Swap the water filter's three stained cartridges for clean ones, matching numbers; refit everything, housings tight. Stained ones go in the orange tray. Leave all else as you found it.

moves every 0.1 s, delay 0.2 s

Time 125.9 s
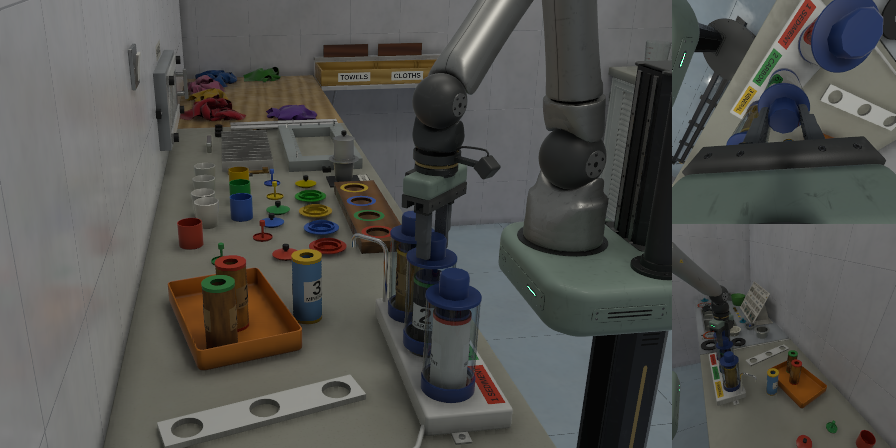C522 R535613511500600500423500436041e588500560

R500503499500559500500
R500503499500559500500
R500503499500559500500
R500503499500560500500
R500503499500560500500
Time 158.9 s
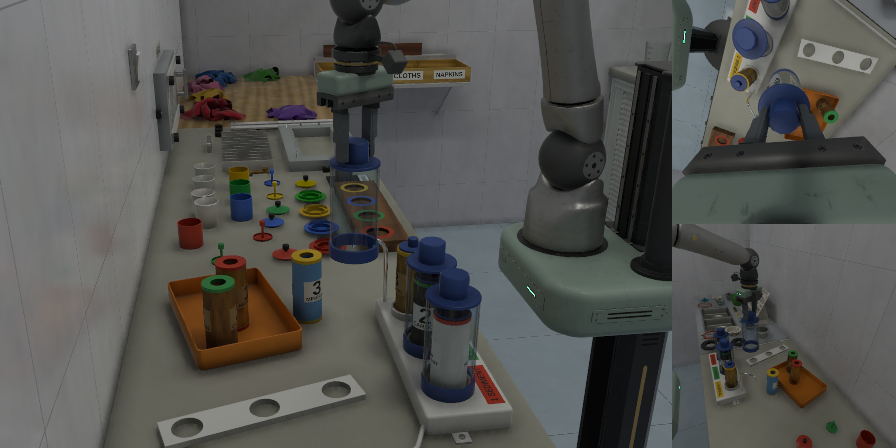C522 R505581519500600500424500435042e582502561

R500559500
R501556500
R500545501
R500533500
R501521500
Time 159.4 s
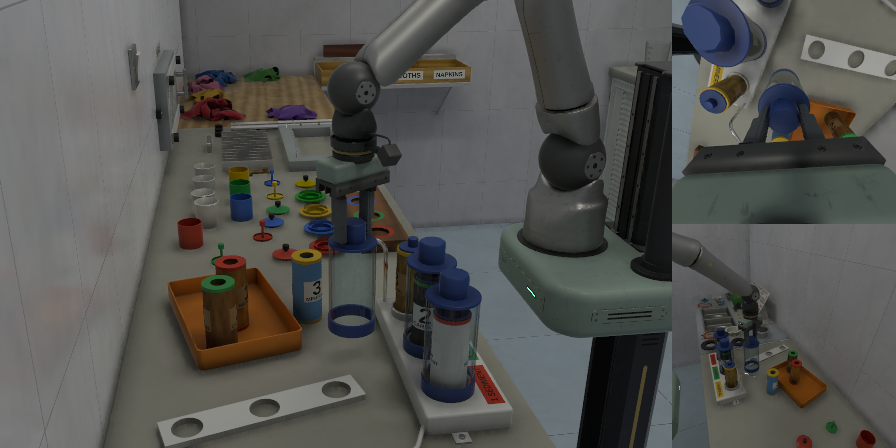C522 R505616519500600500423500436042e570507553

R500511500
hold
R500500500
hold
hold
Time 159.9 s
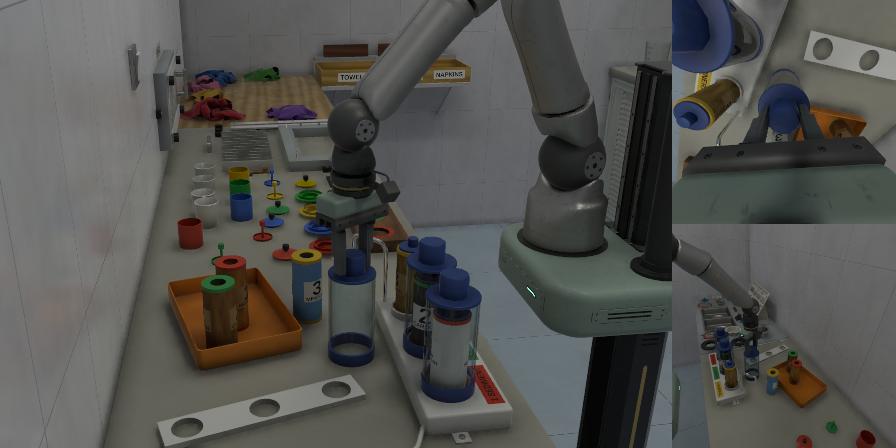C522 R504624519500600500424500436042e567509552

R500500500500500500517
hold
hold
hold
R500494500
R501484500
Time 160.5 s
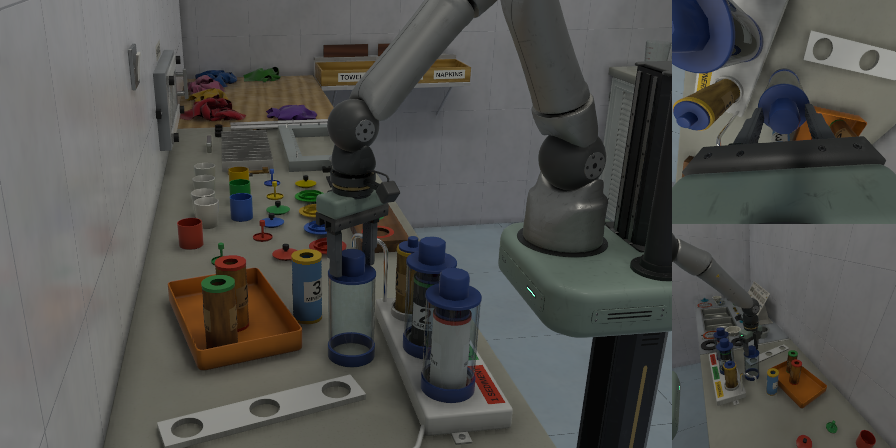C522 R504624519500600500424500436059e567509552

R503473502
R506465505
R517468513500502500500
R533478525500504500500
R545491534500504500500
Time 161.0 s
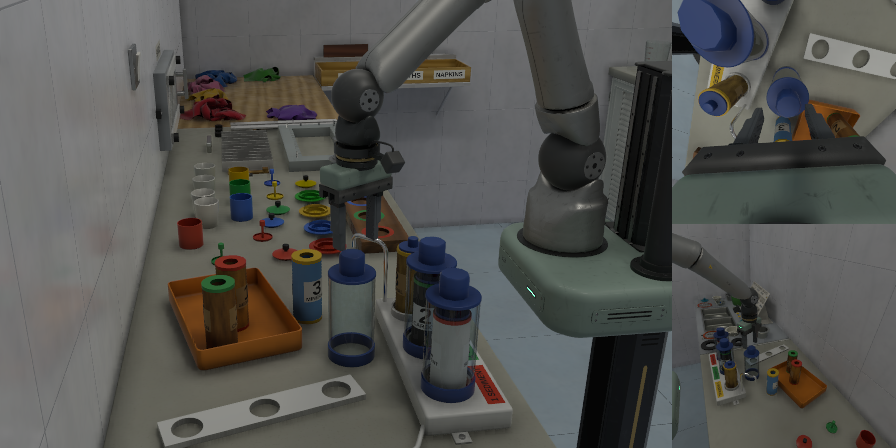C522 R507611521500600500423500436059e573505555

R548502537500504500500
R541515530500504499500
R527527520500503499500
R513530510
R505526504
